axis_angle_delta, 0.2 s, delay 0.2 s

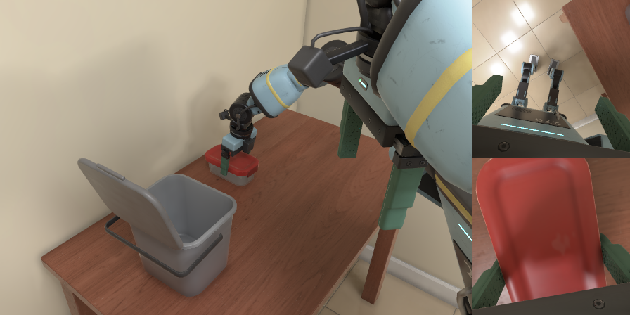R 423 -735 810, 11 -14 -98, -70 -71 2, 97. L 366 -6 1284, 0 0 -100, 0 -100 0, 110. Camera 542 322 1538, -10 -83 -55, -99 11 1

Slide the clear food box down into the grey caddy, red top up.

right position: 1.8 3.9 6.9; rotation: -0.01 -0.07 1.00 0.6; gripper: 8.0
left position: -0.1 0.1 0.0
